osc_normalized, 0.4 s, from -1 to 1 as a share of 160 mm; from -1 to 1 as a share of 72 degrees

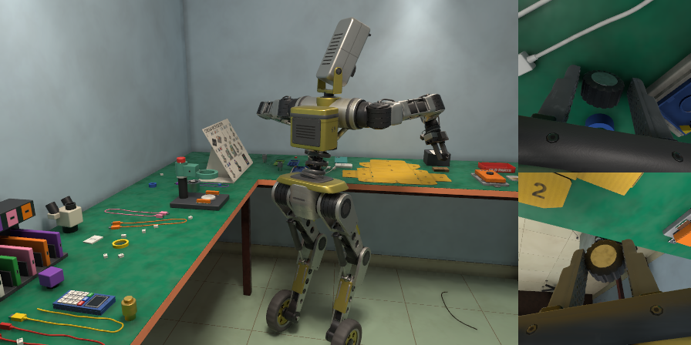R 554 -330 124, -17 -47 -87, 94 -34 0, 36. L 355 264 19, -1 1 -100, -86 51 1, 50. Base. Camera -1373 -864 540, 72 64 -26, 66 -75 -1

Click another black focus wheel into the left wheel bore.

[0.000, 0.000, 0.000, 0.000, 0.000, 0.000, 0.98, -0.006, -0.026, 0.002, 0.294, -0.180, 0.002, 0.10, 0.000, 0.000, 0.000]
